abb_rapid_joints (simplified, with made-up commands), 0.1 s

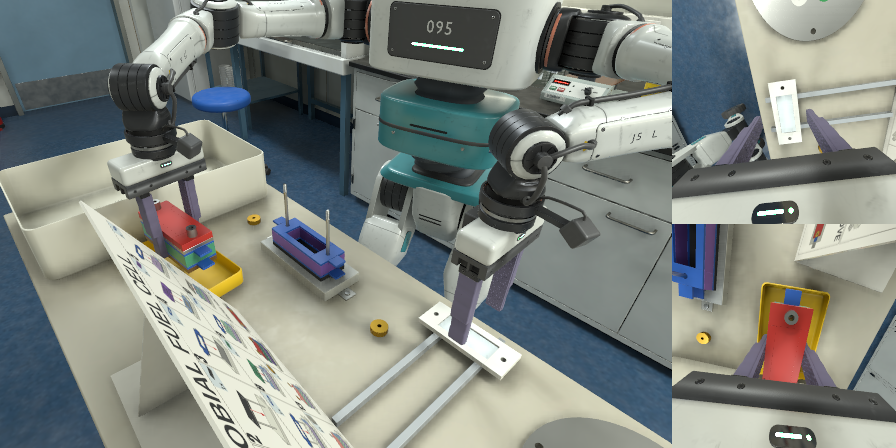R joints 94 29 -103 60 -81 82 -51, 597 -240 71, 0 0 -100, 99 -14 0, 54. L joints 95 48 -102 100 92 -81 -52, 469 237 61, 0 0 -100, 97 -24 0, 82. Torso joints 329. Base. Camera 930 305 499, -69 -46 -56, -56 83 1
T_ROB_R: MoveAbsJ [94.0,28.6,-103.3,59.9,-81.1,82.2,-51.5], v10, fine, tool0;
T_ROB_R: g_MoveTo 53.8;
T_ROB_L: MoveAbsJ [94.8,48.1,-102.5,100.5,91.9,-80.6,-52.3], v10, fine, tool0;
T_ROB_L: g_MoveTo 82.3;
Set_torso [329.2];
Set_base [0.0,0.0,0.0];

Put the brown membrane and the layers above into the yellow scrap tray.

T_ROB_R: MoveAbsJ [94.2,28.7,-103.2,60.1,-81.1,82.4,-51.4], v30, fine, tool0;
T_ROB_R: g_MoveTo 37.8;
T_ROB_L: MoveAbsJ [94.8,48.2,-102.5,100.6,91.8,-80.6,-52.2], v10, fine, tool0;
Set_base [-0.1,0.0,0.0];
